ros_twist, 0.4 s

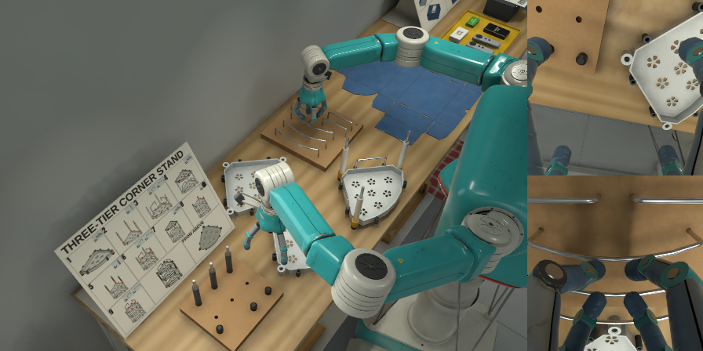R 584 -156 101, 0 0 -100, -56 83 0, 25, tips 0 -20 123, 19 0 123, 0 19 123, -20 0 123. L 475 357 193, -1 1 -100, 71 -70 -1, 120, tips 0 66 123, 67 0 123, 0 -67 123, -66 0 123. Camera 202 988 1268, 27 -57 -77, -90 -43 0

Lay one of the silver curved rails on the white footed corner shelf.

right_twist: {linear: {x: -0.001, y: -0.002, z: -0.089}, angular: {x: 0.00, y: 0.00, z: -0.02}}
right_gripper: {position: 0.025}
right_thumb: {thumb_x: 0.000, thumb_y: 0.000, thumb_z: 0.000}
right_index: {index_x: 0.000, index_y: 0.000, index_z: 0.000}
right_middle: {middle_x: 0.000, middle_y: 0.000, middle_z: 0.000}
right_ring: {ring_x: 0.000, ring_y: 0.000, ring_z: 0.000}
left_twist: {linear: {x: 0.000, y: 0.000, z: 0.000}, angular: {x: 0.00, y: 0.00, z: 0.00}}
left_gripper: {position: 0.120}
left_thumb: {thumb_x: 0.000, thumb_y: 0.000, thumb_z: 0.000}
left_index: {index_x: 0.000, index_y: 0.000, index_z: 0.000}
left_middle: {middle_x: 0.000, middle_y: 0.000, middle_z: 0.000}
left_ring: {ring_x: 0.000, ring_y: 0.000, ring_z: 0.000}
